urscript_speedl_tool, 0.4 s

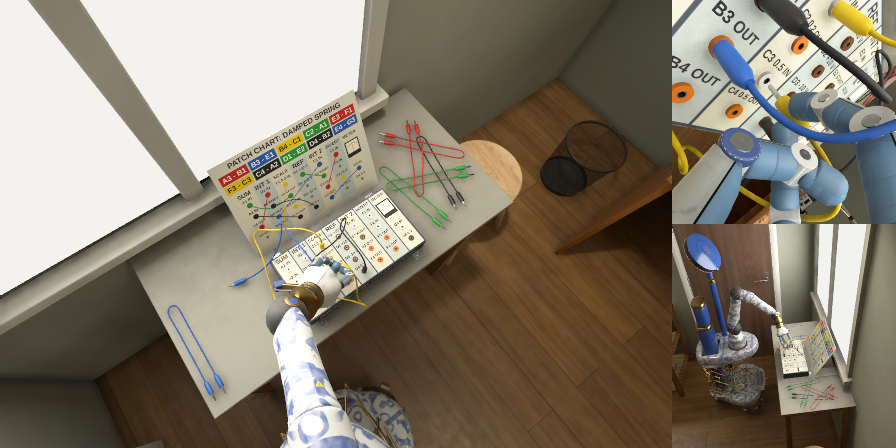R 10 902 245, 35 76 54, 41 -65 64, 19, tips 0 28 102, 12 5 146, -9 6 145. Base. Camera 995, 1 93 37, 100 -1 0

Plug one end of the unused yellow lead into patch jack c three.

speedl(in_tool([0.001, -0.004, 0.004, 0.00, 0.00, 0.00]), a=5)
rq_move(227)
set_thumb([0.000, 0.000, 0.000])
set_index([0.000, 0.000, 0.000])
set_middle([0.000, 0.000, 0.000])
set_base([0.000, 0.000, 0.000])
